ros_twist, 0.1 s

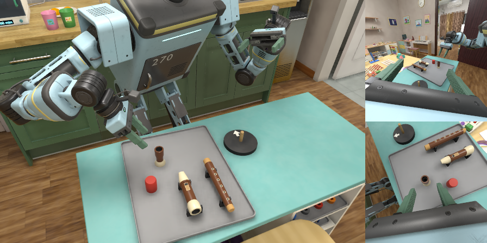R 396 -310 126, 30 46 -83, 85 -52 2, 54. L 391 151 271, 33 -94 -7, -91 -30 -28, 110. Camera 929 -559 669, -62 46 -64, 60 80 0

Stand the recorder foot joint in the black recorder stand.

right_twist: {linear: {x: 0.017, y: 0.031, z: -0.062}, angular: {x: -0.28, y: 0.27, z: 0.42}}
right_gripper: {position: 0.054}
left_twist: {linear: {x: 0.000, y: 0.000, z: 0.000}, angular: {x: 0.00, y: 0.00, z: 0.00}}
left_gripper: {position: 0.110}
